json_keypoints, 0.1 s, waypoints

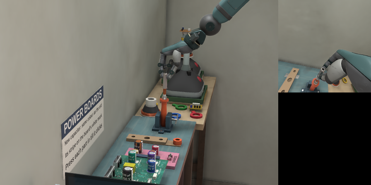R 564 -141 207, 27 23 -94, 73 -68 5, 3, tips 16 34 124, 16 59 126, 7 44 65. Camera 935 1420 657, -17 -94 -31, -99 17 2
{"arm": {"points": [531.3, -168.7, 319.3, 555.3, -133.7, 206.5, 572.1, -149.2, 207.5], "thumb": [16.2, 33.6, 123.7], "index": [16.1, 58.8, 125.5], "middle": [6.8, 44.2, 64.7]}}

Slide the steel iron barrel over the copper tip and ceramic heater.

{"arm": {"points": [529.7, -168.2, 287.4, 556.1, -134.6, 174.8, 570.8, -148.1, 176.1], "thumb": [17.1, 39.3, 122.0], "index": [16.5, 53.0, 123.6], "middle": [6.7, 44.1, 65.3]}}
